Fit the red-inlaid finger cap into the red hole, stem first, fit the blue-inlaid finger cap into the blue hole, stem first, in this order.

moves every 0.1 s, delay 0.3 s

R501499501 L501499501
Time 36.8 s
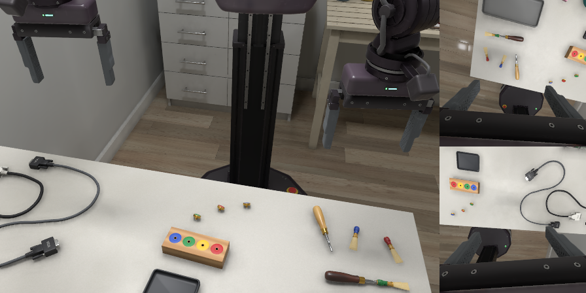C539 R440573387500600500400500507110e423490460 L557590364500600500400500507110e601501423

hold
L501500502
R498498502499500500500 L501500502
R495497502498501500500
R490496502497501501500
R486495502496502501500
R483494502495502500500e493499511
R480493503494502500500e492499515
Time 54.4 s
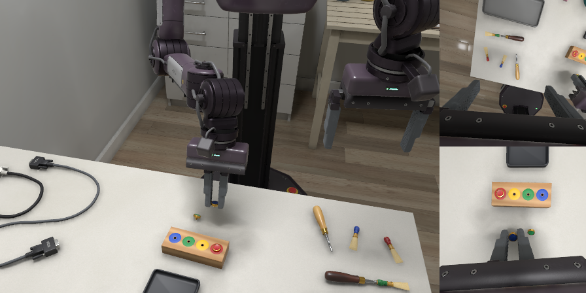C539 R494636375495597476402500521015e473602471 L557590364500600500400500507110e601501423

R479505485508503498500
R485507489503502499500
R490508493501501500500
R494507495
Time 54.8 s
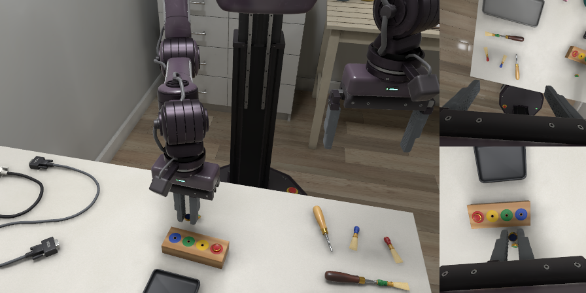C539 R482638366500600498404500529015e476594456 L557590364500600500400500507110e601501423

R498504498
hold
hold
hold
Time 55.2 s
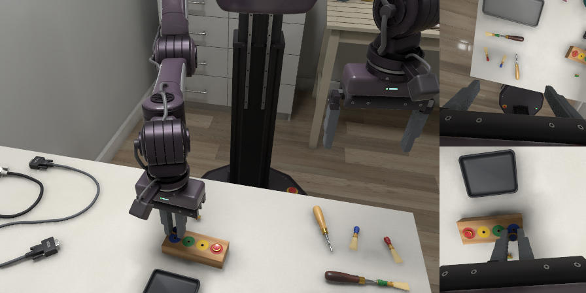C539 R478642363500600501405500530015e475592453 L557590365500600500400500507110e601501423

hold
R499502500
R498504499
R499503500
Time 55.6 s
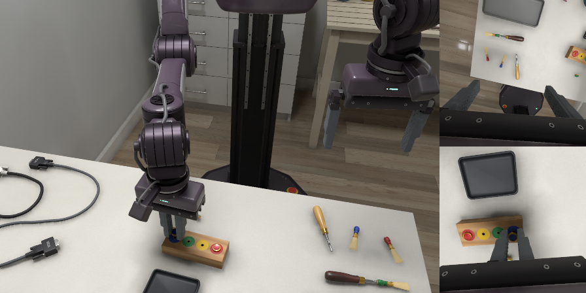C539 R478642363500600500405500530015e475592453 L557590364500600500400500507110e601501423

R500501501
hold
hold
hold
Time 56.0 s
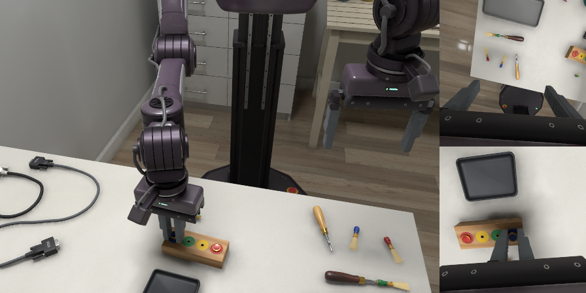C539 R478643362500600500405500530015e474592453 L557590364500600500400500507110e601501423

hold
R500501501
hold
hold
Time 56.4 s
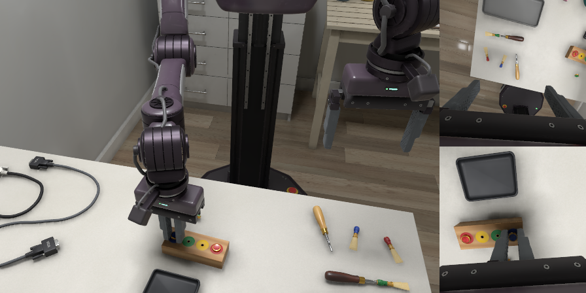C539 R478643362500600500405500530015e474592453 L557590364500600500400500507110e601501423

R500498502
R500495502
R500494502
R500495503
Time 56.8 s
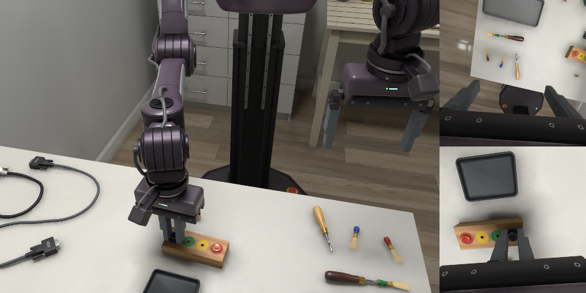C539 R478643362500600500405500530015e474592453 L557590364500600500400500507110e601501423

hold
R500499502
hold
hold
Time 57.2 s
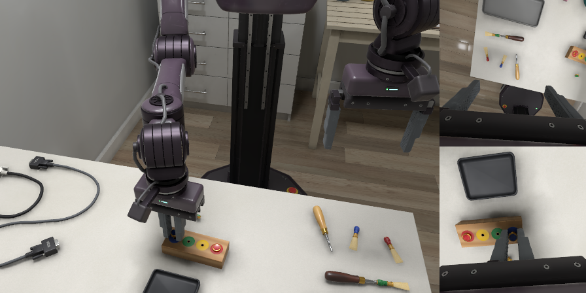C539 R478642363500600500405500530015e474592453 L557590364500600500400500507110e601501423

R500501500
R500503499
R500503500
R499502501
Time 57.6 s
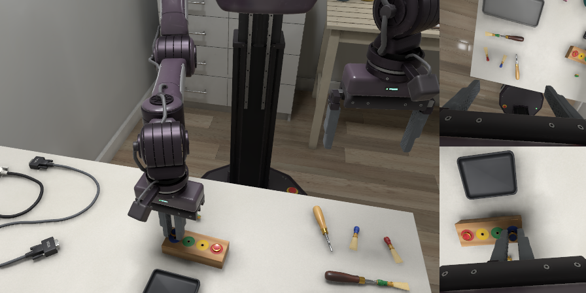C539 R478642363500600500405500530015e474592453 L557590364500600500400500507110e601501423

hold
hold
R500499501
hold
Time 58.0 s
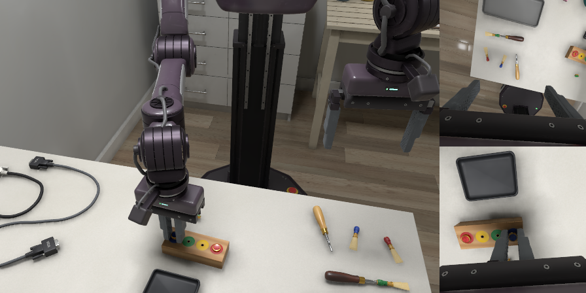C539 R478643362500600500405500530015e474592453 L557590364500600500400500507110e601501423

hold
hold
hold
R500500501
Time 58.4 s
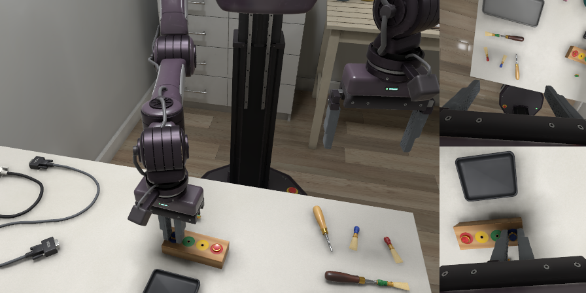C539 R478643362500600500405500530015e474592453 L557590364500600500400500507110e601501423

R500501501
hold
hold
hold
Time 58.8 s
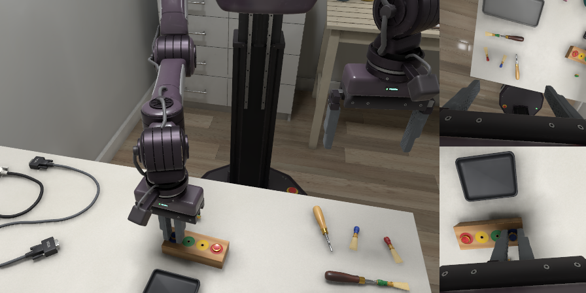C539 R478644362500600500405500530015e474592453 L557590364500600500400500507110e601501423

R500501502
R500503502500500500510
R500502501500500500509
hold
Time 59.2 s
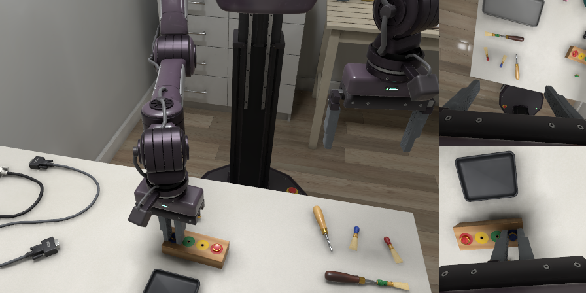C539 R478644362500600500405500530015e474592453 L557590364500600500400500507110e601501423

hold
hold
hold
R500499502
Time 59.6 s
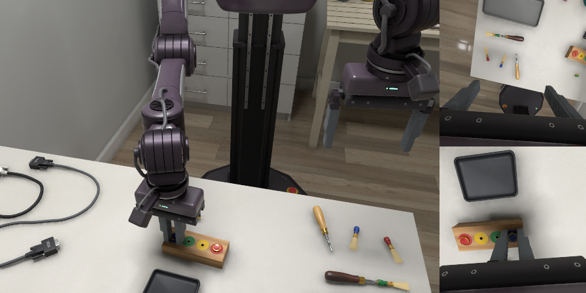C539 R478645362500600500405500530018e474592453 L557590365500600500400500507110e601501423

R499490504
R499481506
R500485505
R501494503
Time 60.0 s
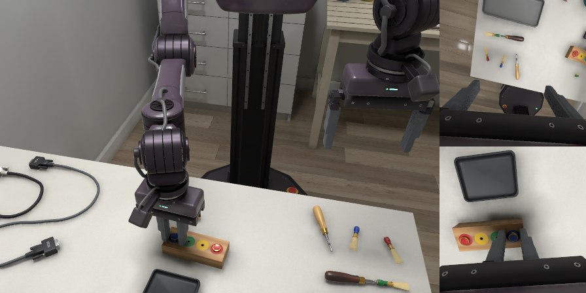C539 R478644362500600501405500530024e474592453 L557590364500600500400500507110e601501423

hold
hold
R499492508500500500509e502499499
R499479520e507506508
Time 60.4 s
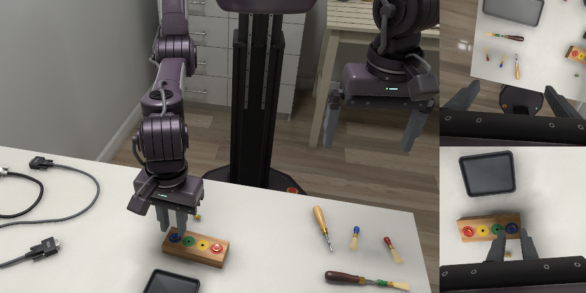C539 R478639364500600500405500530024e475593454 L557590365500600500400500507110e601501423

R498472532e513512518
R498473541e516513524
R499481534
R499492517
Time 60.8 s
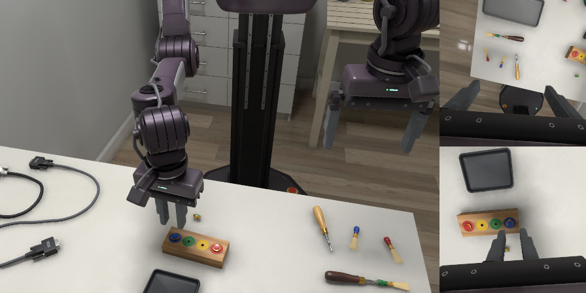C539 R478634369500600500405500530026e478596459 L557590364500600500400500507110e601501423

hold
R499500501
hold
hold
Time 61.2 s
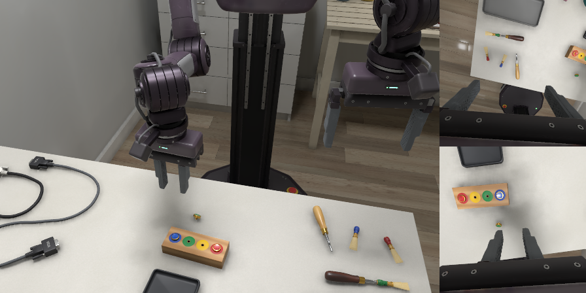C539 R477627380500600500405500530033e481599465 L557590365500600500400500507110e601501423

hold
hold
hold
hold
